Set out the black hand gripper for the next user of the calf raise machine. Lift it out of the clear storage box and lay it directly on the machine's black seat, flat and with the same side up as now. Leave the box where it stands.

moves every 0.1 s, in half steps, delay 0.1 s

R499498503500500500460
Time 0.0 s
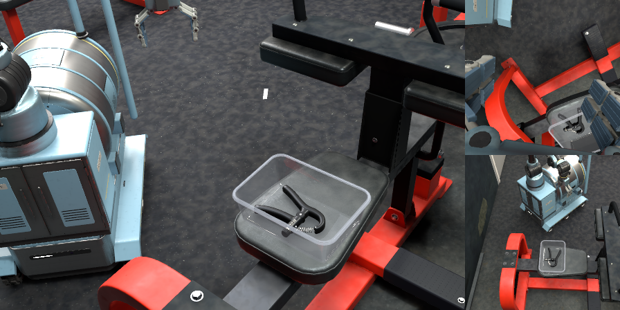C539 R443668581500600501600500509120

R507502492500500500460
R520506476500498500460
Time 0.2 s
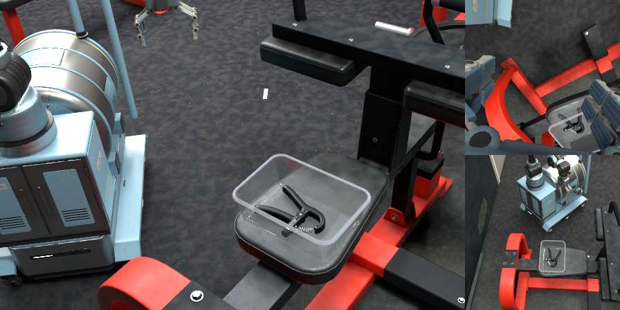C539 R443668581500600501600500509117

R537510455500494500460
R550514436500488500460
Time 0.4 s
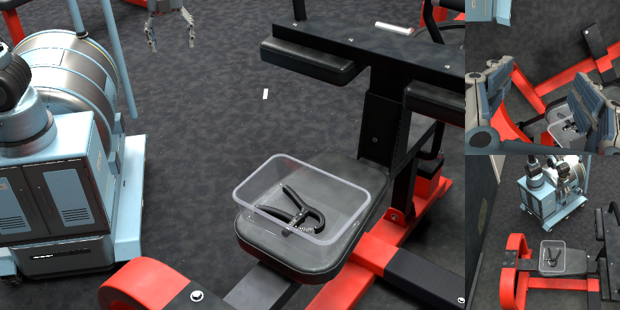C539 R445669578500600501600500510072

R561518422498480501472
R565522416498474501500
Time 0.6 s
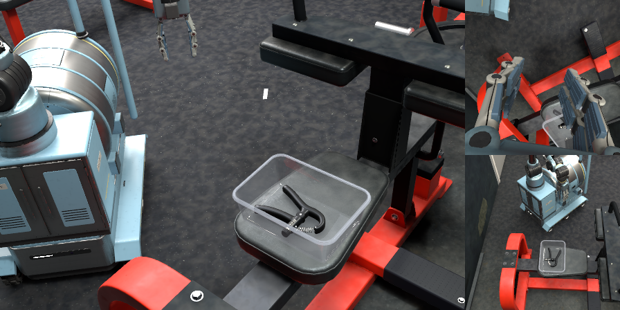C539 R451670571500600501599500515048

R567524415497470499500
R567526415499470498500
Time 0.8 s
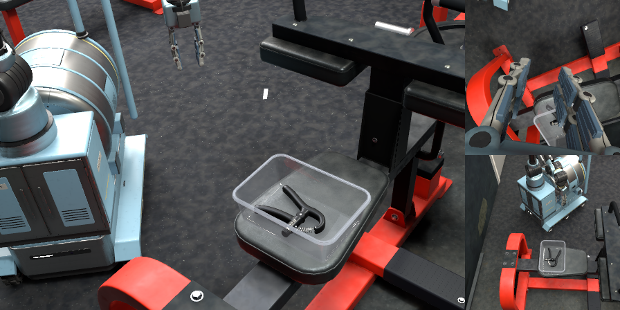C539 R457673562499600501597500524042

R565528416497470499500
R565528416498470501500
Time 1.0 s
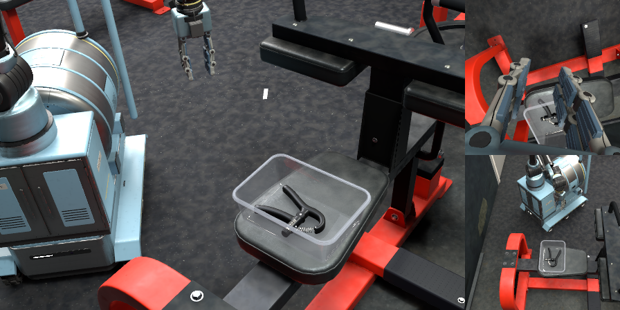C539 R464675553500600501594500534042

R565530416497468499500
R567532415497468499500
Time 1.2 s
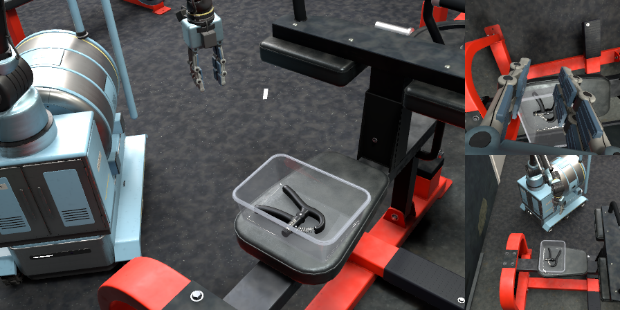C539 R471678545499600501590500544042

R564534418497470499500
R564536418498470501500
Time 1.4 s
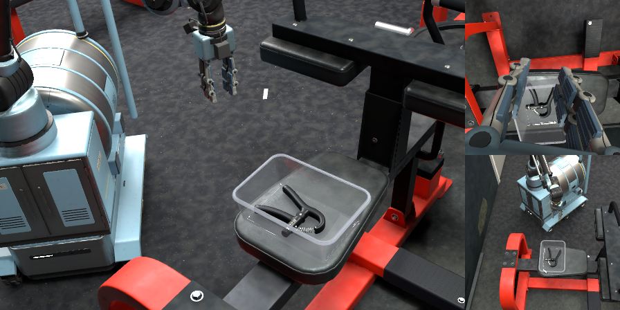C539 R477682536500600501584500554042

R562540419499470498500
R564544418499470498500
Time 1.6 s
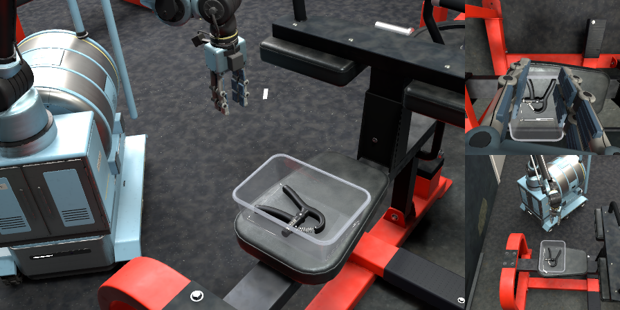C539 R484685528499600501578500562042

R561546422497470499500
R561550422497470499500
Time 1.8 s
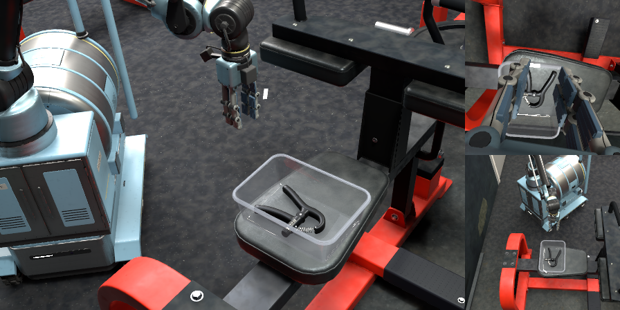C539 R490690520500600501571499570042

R558552425497474499500
R559558427499480498500
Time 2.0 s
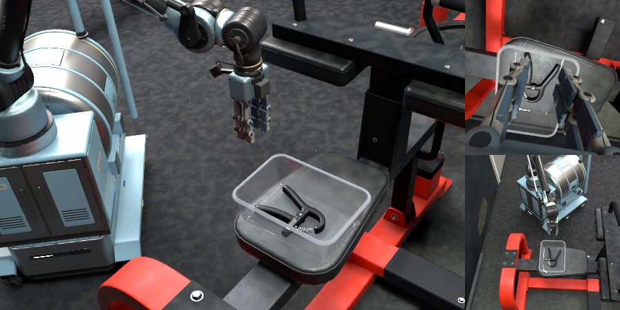C539 R496695512500600501564500577042

R553562432500488500500
R549564438
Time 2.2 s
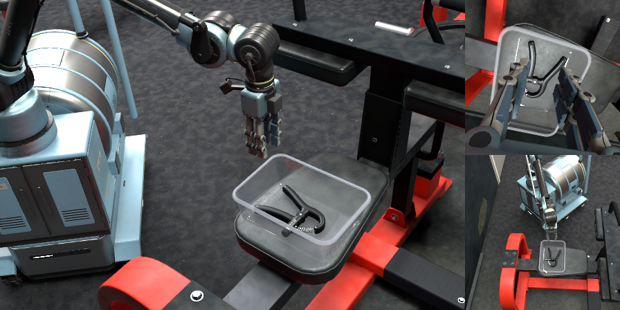C539 R502701504500600501559499581042

R538556452497498499500
R526544466
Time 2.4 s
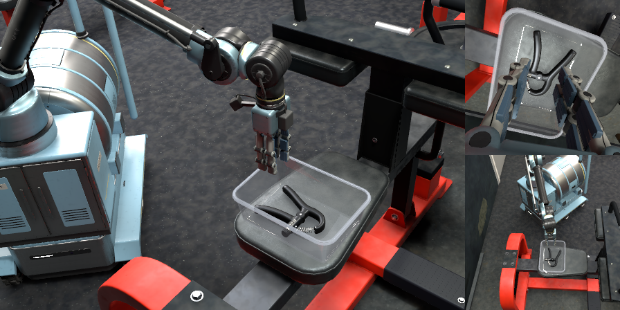C539 R507708498500600501558499582042

R514526483
hold
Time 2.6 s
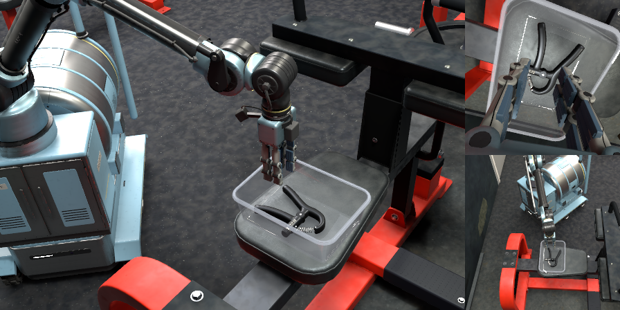C539 R509712495500600500557500582042

hold
hold
